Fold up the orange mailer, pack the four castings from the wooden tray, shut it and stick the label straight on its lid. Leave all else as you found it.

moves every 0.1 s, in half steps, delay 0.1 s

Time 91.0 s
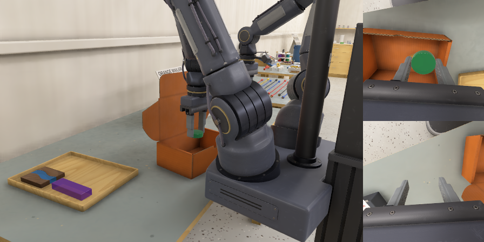C517 R564570554500600500432500427060e615468512 L512588484500600500433500426046e496474431

L501534498
L501570498e480526559
L501596498e480538583
L501598498502500501500e489542592
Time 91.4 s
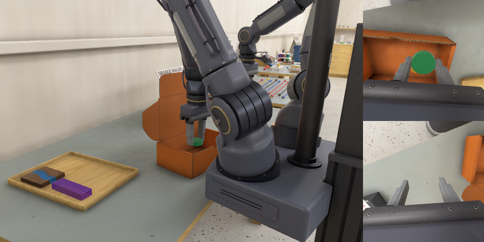C517 R564570554500600500432500427060e615468512 L512600484500600499433500426046e493479442

L502584496e502538583
L502566496
L501548498
L500538500500500500510
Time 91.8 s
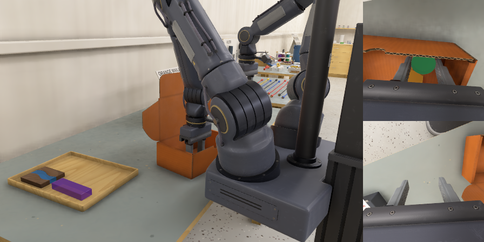C517 R564570554500600500432500427060e615468512 L512614484500600500433500426046e493484454

L500522500500500500509
hold
hold
hold
